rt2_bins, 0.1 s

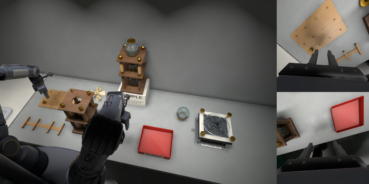R 328 -259 1051, 0 0 -100, -21 -98 0, 70. L 518 338 936, -1 0 -100, -68 -73 0, 32. Base. Camera -116 -468 1887, 63 15 -77, 21 -98 -2

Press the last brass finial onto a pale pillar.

0 128 128 128 128 128 128 93 130 141 116 128 129 126 182 128 128 128
